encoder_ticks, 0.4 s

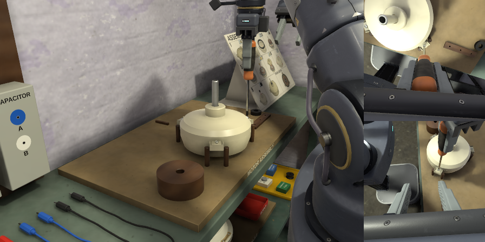R joints 72 9 37 97 15 90 -127, 330 -341 277, 1 70 -71, 100 0 1, 46. L joints -51 57 6 63 -17 78 75, 389 -209 234, 0 0 -100, 24 -97 0, 29. Torso joints 542. Base. Camera 60 577 405, 53 -77 -37, -83 -56 -3
2864,2152,2464,3153,2215,3067,603,46,1471,2692,2120,2761,1854,2937,2899,29,542,0,0,2048

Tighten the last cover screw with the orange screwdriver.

2864,2152,2464,3153,2215,3067,603,46,1403,2685,1985,2774,1963,2921,3427,0,542,0,0,2048
